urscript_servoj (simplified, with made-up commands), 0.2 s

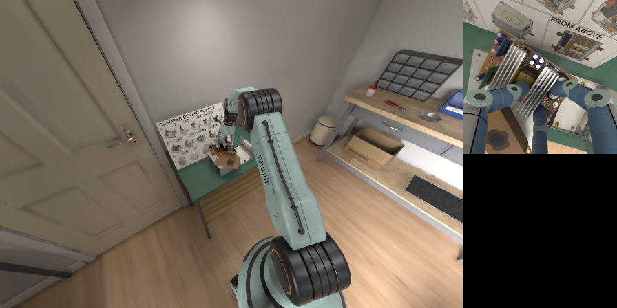R joints 20 52 68 13 49 74, 635 -199 135, 18 9 -98, -20 -97 -13, 29, tips 0 -23 147, 20 11 147, -19 11 147. Torso joints 317. Base. Camera 34 165 769, 56 -39 -73, -57 -82 0
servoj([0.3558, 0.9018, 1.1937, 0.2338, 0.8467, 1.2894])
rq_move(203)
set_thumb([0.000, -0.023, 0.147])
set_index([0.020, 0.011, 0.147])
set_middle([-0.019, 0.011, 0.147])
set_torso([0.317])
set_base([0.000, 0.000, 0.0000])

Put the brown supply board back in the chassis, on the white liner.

rq_move(215)
set_thumb([0.000, -0.024, 0.147])
set_index([0.015, 0.008, 0.147])
set_middle([-0.014, 0.008, 0.147])
set_base([0.000, 0.000, -0.0004])
